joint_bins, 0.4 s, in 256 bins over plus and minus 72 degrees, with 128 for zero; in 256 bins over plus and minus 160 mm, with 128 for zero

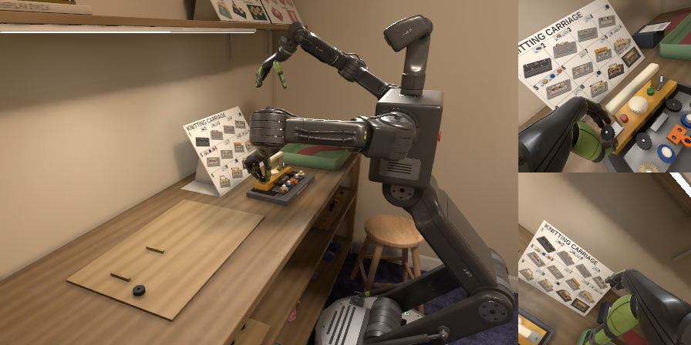R joints 114 35 -77 82 -101 93 -135, 563 -179 384, 0 0 -100, 100 0 0, 96, tips 15 -12 123, 21 106 124, 4 106 125, -13 107 122, -28 104 102. L joints 100 37 -114 110 60 -42 72, 492 51 79, -8 -20 -98, -93 36 1, 28, tips 20 -25 124, 24 -67 125, 6 -69 125, -10 -42 57, -22 -41 52. Torso joints 368. Base. Camera -41 1133 574, 42 -83 -37, -89 -45 -1

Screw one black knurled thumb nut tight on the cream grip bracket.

128 128 128 128 128 128 128 255 128 128 128 128 128 128 128 128 128 128 128 128 128 128 128 125 125 132 133 115 111 155 80 127 128 128 127 128 128 129 130 128 128 128 130 128 129 131 128 128 128 128
